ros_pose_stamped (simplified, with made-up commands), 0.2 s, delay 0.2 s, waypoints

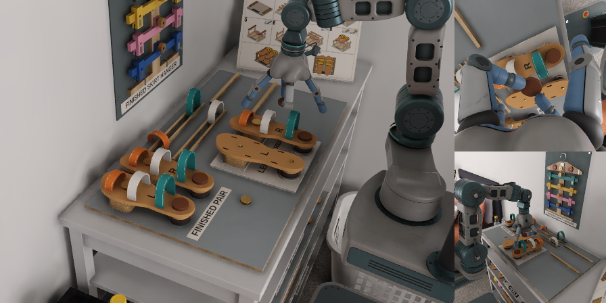R 435 -98 141, 1 -1 -100, -44 90 -1, 29, tips 0 -23 128, 103 0 154, 0 24 127, -103 0 153. Base. Camera 37 1078 876, 34 -73 -59, -88 -47 6
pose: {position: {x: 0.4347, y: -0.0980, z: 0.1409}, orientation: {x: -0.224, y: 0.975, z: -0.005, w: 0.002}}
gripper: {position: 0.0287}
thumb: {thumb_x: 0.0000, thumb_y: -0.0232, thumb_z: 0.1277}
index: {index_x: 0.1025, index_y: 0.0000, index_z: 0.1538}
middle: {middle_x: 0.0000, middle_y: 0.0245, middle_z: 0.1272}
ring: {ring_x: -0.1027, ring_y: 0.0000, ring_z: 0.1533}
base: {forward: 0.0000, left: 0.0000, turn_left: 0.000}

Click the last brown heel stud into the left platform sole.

pose: {position: {x: 0.3849, y: -0.0265, z: 0.1427}, orientation: {x: -0.364, y: 0.932, z: 0.000, w: 0.000}}
gripper: {position: 0.0138}
thumb: {thumb_x: 0.0000, thumb_y: -0.0220, thumb_z: 0.1262}
index: {index_x: 0.1024, index_y: 0.0000, index_z: 0.1539}
middle: {middle_x: 0.0000, middle_y: 0.0206, middle_z: 0.1243}
ring: {ring_x: -0.1024, ring_y: 0.0000, ring_z: 0.1534}
base: {forward: -0.0003, left: 0.0000, turn_left: 0.000}
